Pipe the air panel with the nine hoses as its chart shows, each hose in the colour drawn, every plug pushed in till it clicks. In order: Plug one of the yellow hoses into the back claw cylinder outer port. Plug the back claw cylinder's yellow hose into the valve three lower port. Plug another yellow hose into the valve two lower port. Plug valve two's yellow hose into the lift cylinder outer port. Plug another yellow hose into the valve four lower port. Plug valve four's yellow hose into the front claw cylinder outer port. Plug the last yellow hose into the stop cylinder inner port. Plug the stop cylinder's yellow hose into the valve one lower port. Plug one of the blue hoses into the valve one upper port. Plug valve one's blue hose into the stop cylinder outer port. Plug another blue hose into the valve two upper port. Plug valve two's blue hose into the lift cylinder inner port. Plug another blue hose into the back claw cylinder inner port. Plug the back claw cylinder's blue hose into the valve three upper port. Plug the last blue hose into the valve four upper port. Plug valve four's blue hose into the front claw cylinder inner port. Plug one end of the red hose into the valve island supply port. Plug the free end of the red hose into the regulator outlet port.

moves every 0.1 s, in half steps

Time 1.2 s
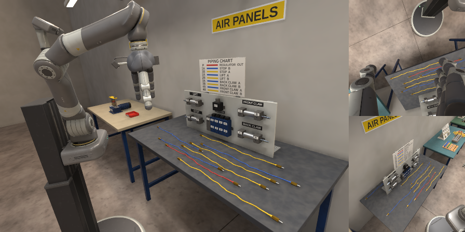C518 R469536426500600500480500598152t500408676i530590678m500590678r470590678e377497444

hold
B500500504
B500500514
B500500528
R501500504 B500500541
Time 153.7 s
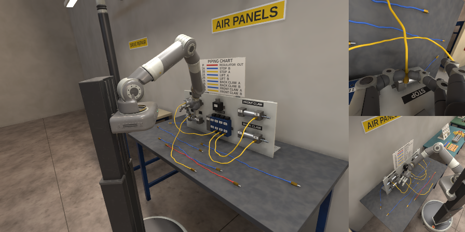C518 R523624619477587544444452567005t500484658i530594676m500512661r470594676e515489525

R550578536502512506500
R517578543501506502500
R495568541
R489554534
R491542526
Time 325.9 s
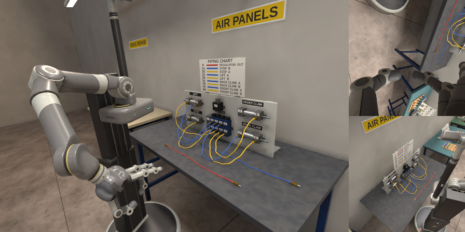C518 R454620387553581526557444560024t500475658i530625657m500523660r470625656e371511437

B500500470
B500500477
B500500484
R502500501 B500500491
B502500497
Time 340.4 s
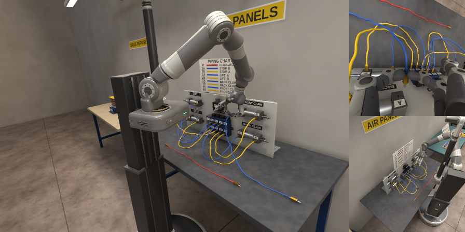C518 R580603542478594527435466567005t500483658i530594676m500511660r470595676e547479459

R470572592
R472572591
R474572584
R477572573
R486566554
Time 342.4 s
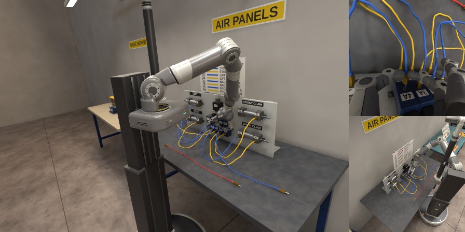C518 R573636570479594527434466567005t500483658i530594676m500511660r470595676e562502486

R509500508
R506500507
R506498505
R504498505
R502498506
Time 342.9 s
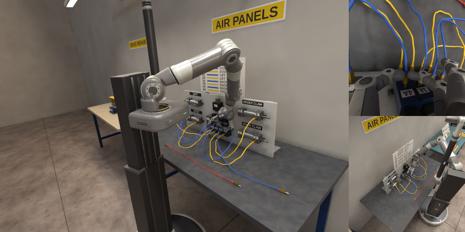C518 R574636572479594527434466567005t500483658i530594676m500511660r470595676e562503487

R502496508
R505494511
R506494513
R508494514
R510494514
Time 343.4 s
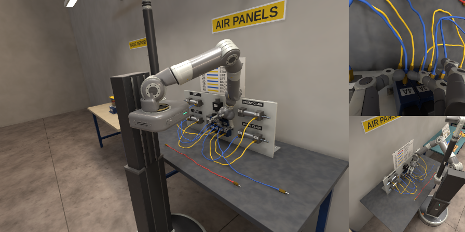C518 R575636573479594527435466568005t500483659i530594676m500511660r470595676e562504488

hold
R505496509501498498500
hold
hold
R504496505t500511493m500482489
R502498501t500502499m500496498
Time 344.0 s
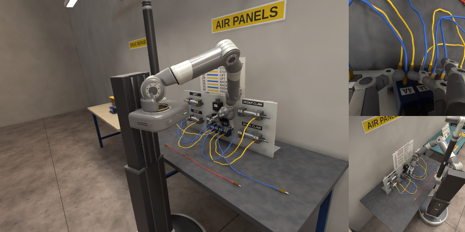C518 R575636573479594527435466568005t500483659i530594676m500511661r470595676e562504488

Rt500499500m500501500
R499500498501500498500t500497500m500503500
R491504492505506494500t500496500m500504500
R482508487509514489500t500495500i500506497m500506500r500505497
R479508485513518486500t500497499i500517491r500517491
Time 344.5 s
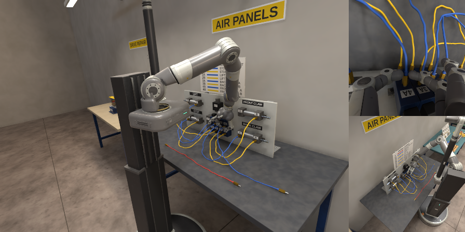C518 R574637572485594531437467570013t500479659i530595676m500515661r470596676e561500486

R480506487511518486500t500501499i500517491m500503499r500519489
R487504491506512492500i500516490m500501499r500518488
Ri500514490r500512491
Ri500512490r500510492
Rt500501500i500508493r500507494
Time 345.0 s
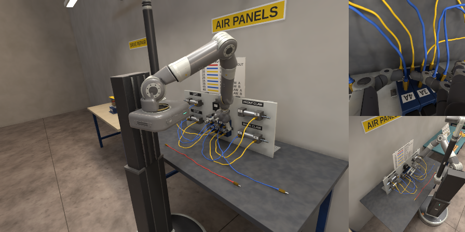C518 R571638570494593537441467574015t500480658i530621660m500518660r470620661e559495488

Ri500503497
Ri500503497
Ri500503497
hold
Rt500505500i500505495m500495500
hold
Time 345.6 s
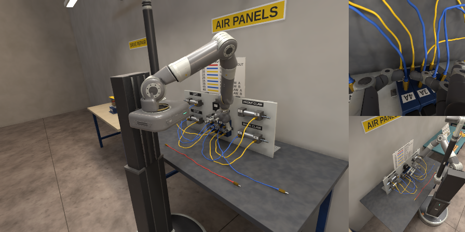C518 R571638570494593537441467574010t500482658i530619662m500516660r470624657e559495488

Rm500495500
Rt500504500m500495500
Rt500504500m500495500
Rt500504500m500495500
Rt500505500m500495500
Rt500500499m500494499
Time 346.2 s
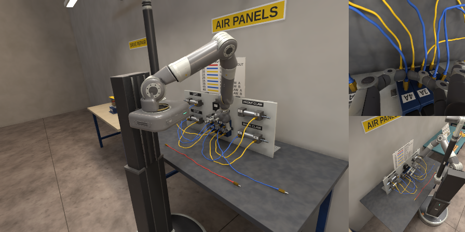C518 R571638570494593537441467574001t500486659i530619662m500511661r470624657e559495488

Rt500507495i500504496m500489493r500497502
Rt500514491i500501499m500479486r500493506
Rt500519487i500497503m500473479r500492506
Ri500495504m500474481r500492506
Ri500494504r500492506
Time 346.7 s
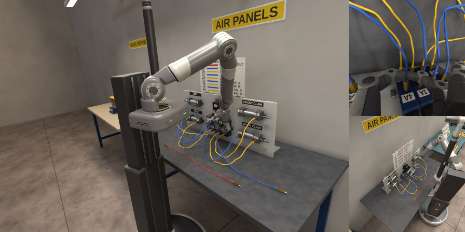C518 R571638570494593537441467573000t500489657i530615665m500507659r470616663e559495488

Ri500494504r500492505
R502500501i500495504r500492505
R506500505i500493504r500492505
R508498506r500492504
R511496509r500492504
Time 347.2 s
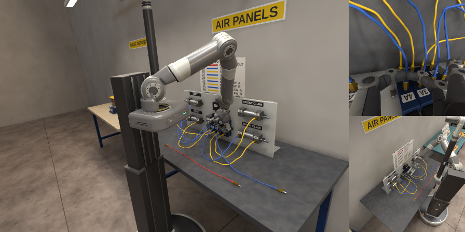C518 R572638571494593537441467574000t500489657i530605672m500507659r470604671e559495488

R512496511i500495502r500493504
R514496513i500495503
R517496514i500494503r500496503
R517496516i500495502r500496502
R520496517i500498501
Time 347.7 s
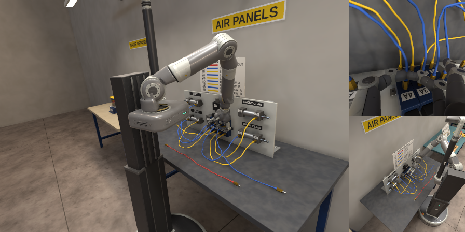C518 R572638572493593537441467574000t500489657i530597676m500507659r470596676e559496488

R521496517i500498501
R516496512
R516496512
hold
Ri500499500
hold
R514496511t500514491i500502498m500478485r500503499
R510498507t500503496i500515492m500492493r500514492
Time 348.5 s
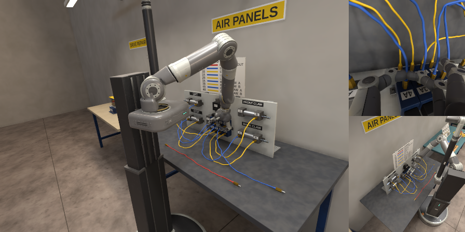C518 R573637572494593537441467574000t500489657i530595676m500507659r470595676e559496489

R505498503t500491500i500522488m500509500r500521487
R502498499t500487502i500520487m500515502r500524484
R501492496t500487501i500515489m500516502r500518488
R499482490i500509492m500510501r500511492
R500466485t500497500i500510492m500504500
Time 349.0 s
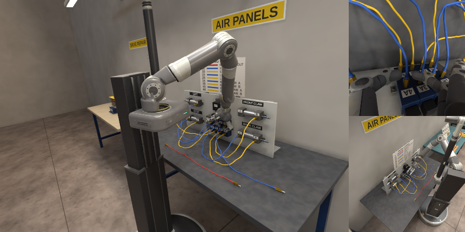C518 R573636571494593537441467574024t500475658i530619662m500523660r470624658e558494487

R501456481i500505496m500499500
R500444473i500503497m500499500
R498430465
R491428446499506502500
R480436423495514506500
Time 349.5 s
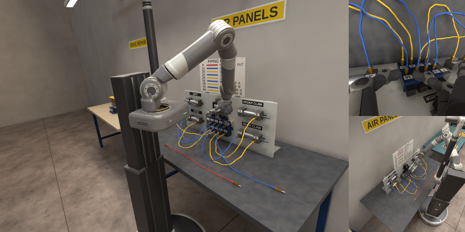C518 R573619562495593537442467575024t500475658i530624657m500523660r470625657e551481475

R470454405494520508500
R464476396493522510500
R458492391493524510500
R456498390491528511500
R453500389490530509500
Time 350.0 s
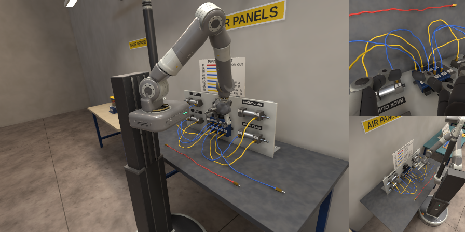C518 R562612533495595532463469588024t500475658i530624657m500523660r470625657e537467460

R453500389490532509500
R456500386488534510500
R467502385488536510500
R485502384488536510500
R510500385488536510500
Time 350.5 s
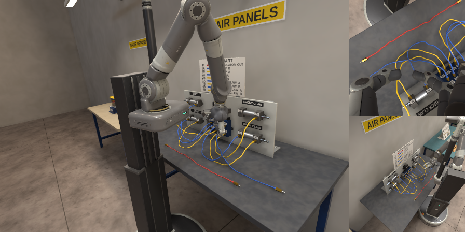C518 R553612501497597524497476597024t500475658i530624657m500523660r470625657e522459450

R536500388488538508500
R557500396488538508500
R572502402487538506500
R577506405487538506500
R581516412487538504500
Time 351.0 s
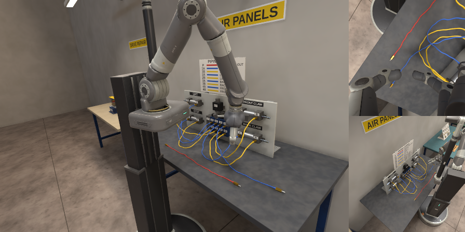C518 R567613472498599515534487593024t500475658i530624657m500523660r470625657e521460444

R584532422488538501500
R585552436488536501500
R585570448490532501500
R584580459489532499500
R582586466489530499500
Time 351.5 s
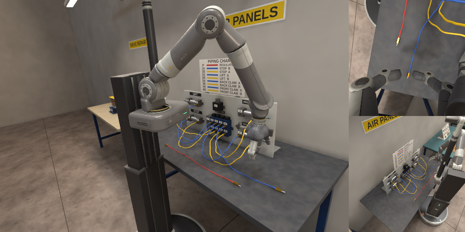C518 R590628454498600507564496577024t500475658i530624657m500523660r470625657e538476443

R578586469491526498500
R578586469493524496500
R573580471493520496500
R564570475493514498500
R544550485495508497500
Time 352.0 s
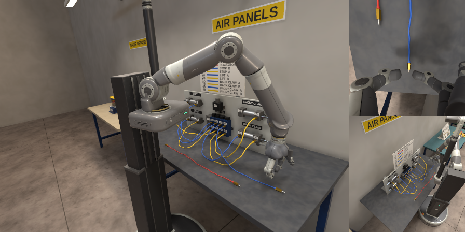C518 R610651446498600501579501561024t500475658i530624657m500523660r470625657e555500445

R520524496
R504504501499500496500
hold
hold
hold
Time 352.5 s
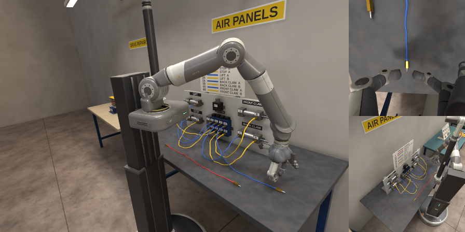C518 R612653445500600500580500560024t500475658i530624657m500523660r470625657e556503446

hold
R499532502500494500500
R500562506500488500500
R500566506500490500500
R501554502500494500500
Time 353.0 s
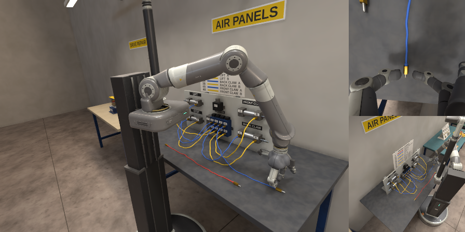C518 R612664446500600500576500565024t500475658i530624657m500523660r470625657e559511446

R498544501
R498534501
R500518500
hold
hold
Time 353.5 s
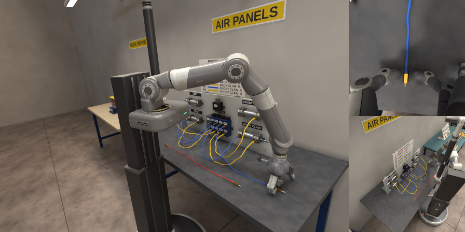C518 R612671446499600500575500566024t500475658i530624657m500523660r470625657e561518446

hold
hold
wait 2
Rt500505500m500495500
hold
Rm500495500
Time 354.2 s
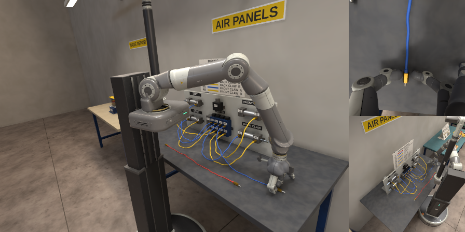C518 R612671446500600500575500566017t500479658i530624657m500519660r470625657e560518446

Rt500504500m500495500
Rm500495500
Rt500503500m500495500
Rt500504500m500495500
Rt500504500m500495500
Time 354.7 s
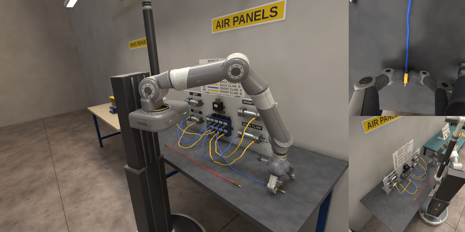C518 R612671446500600500575500566007t500482659i530624657m500513661r470625657e560518446

Rt500500499m500499499
Rt500506495i500497503m500489493r500498502
Rt500512491i500493506m500479485r500494505
Rt500517488i500493506m500473480r500491508
R500500500t500517489i500492506r500492507
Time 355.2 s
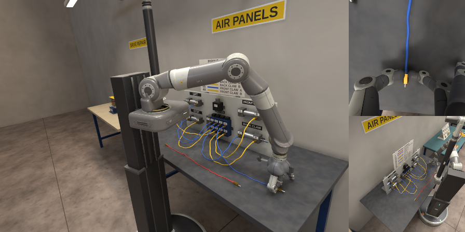C518 R612671446500600500575500566005t500483658i530618662m500512660r470618663e560518446

Rt500518489i500492506m500472481r500492506
Ri500492506r500492506
Ri500492505r500494504
Rt500518488i500492505
Ri500492505r500497502
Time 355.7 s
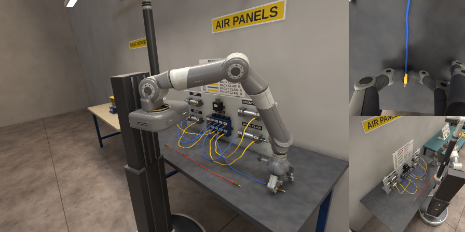C518 R613671446501600500575499566005t500483658i530609669m500512661r470609670e560518446

Ri500492505
Ri500492505
hold
hold
R495488497
R495468497
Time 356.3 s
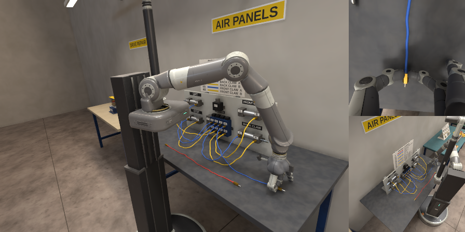C518 R612669446500600501575499566005t500483658i530602673m500512661r470606671e560516445

R500450500
R502436501
R500418500
R499402498
R500388500
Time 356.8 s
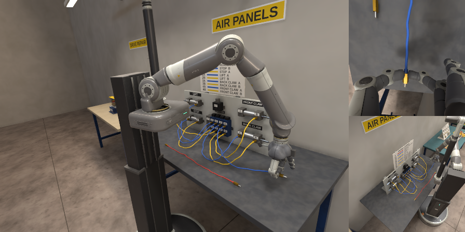C518 R612647446500600500575500566005t500483658i530601674m500512661r470606672e555500446

R497382505500498500500
R489382518498492501500
R478388533498482501500
R466402556496474501500
R454418572494468500500
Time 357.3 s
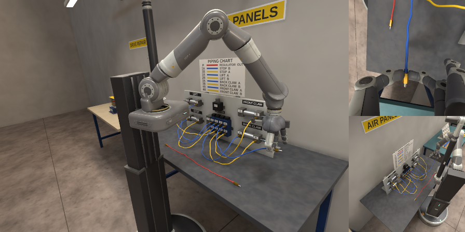C518 R606617455502600497564501577005t500483658i530601674m500511661r470606672e541475452

R445432585494464500500
R441440590494460502500
R439444593492456502500
R441446592492454500500
R442446594490454501500
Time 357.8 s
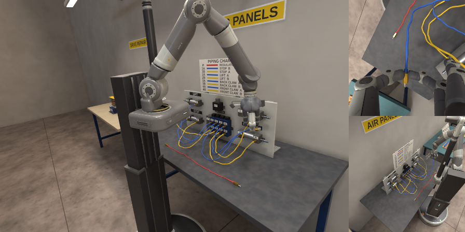C518 R590600480506599491528507596005t500483658i530601674m500511661r470606672e527457466

R442444594490452503500
R447446597490452503500
R454452601489452505500
R469462609489452505500m500472479
R486474617489454505500
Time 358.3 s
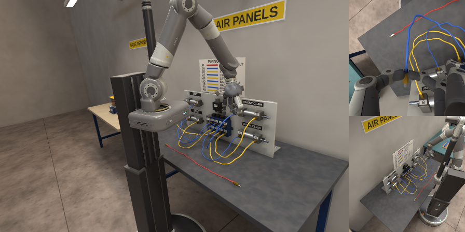C518 R578587508510598484482518597005t500483658i530601674m500511661r470606672e514449479

R503486620489458505500
R518496620489460505500
R526504619491464505500
R529512614493468504500
R529534592492472502500
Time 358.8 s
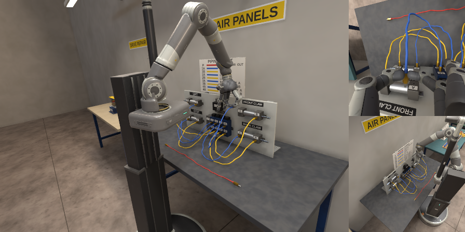C518 R585588541512597478449525582005t500483658i530601674m500511661r470606672e528458493

R529556563494478502500
R522562527498488501500
R516558499
R509548489
R507538490
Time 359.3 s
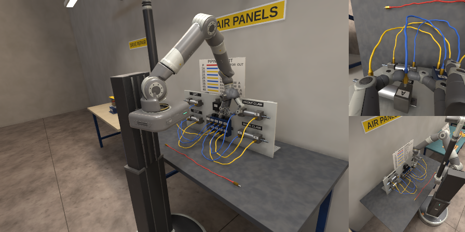C518 R590603545512596477442526577005t500483658i530601674m500511661r470606672e539470501

R505520496
R501506498
hold
hold
hold
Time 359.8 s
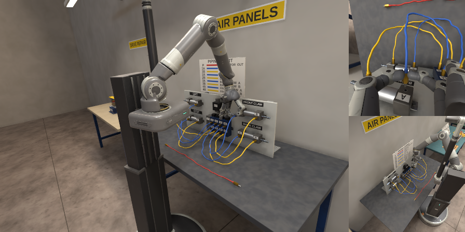C518 R590605545513596477442526577005t500483658i530601674m500511661r470606672e540471501

hold
R501500502
R504500505
R508500506
R509500508
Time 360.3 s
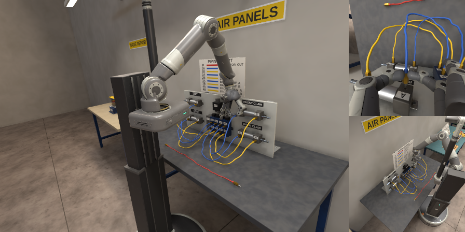C518 R591605546513596477442526577005t500483658i530601674m500511661r470606672e540472502

R508500506
R506500505
R506500505
R506500505
R505500503
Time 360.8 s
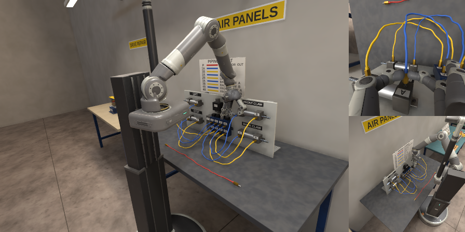C518 R593605547513597477442526578005t500483658i530601674m500511661r470606672e541473502

R507498502
R507498504
R510498505
R512498507
R512498507
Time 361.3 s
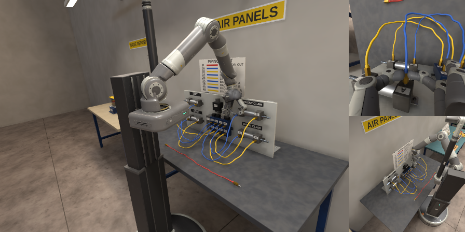C518 R594605548512597477442526577005t500483658i530601674m500512661r470606672e542474503

hold
Rt500517489m500472478
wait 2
Rt500512493m500479486r500502499
R502500501t500504498m500493496r500501500
Rt500499500m500501500
